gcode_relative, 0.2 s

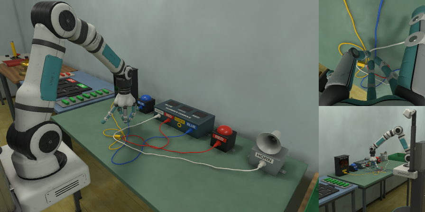R 506 155 67, -1 0 -100, 0 -100 0, 13, tips 0 -18 146, 111 -36 131, 8 9 147, -9 9 146, -111 -36 131. Base. Camera -67 -647 582, 65 64 -41, 70 -71 2

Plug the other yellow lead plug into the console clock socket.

G91 G1 X-0.6 Y0.6 Z-11.1 A0.0 B0.0 C0.0 S29.3
M100 (middle) 1.8 3.1 0.2
M100 (ring) -1.7 2.4 1.3
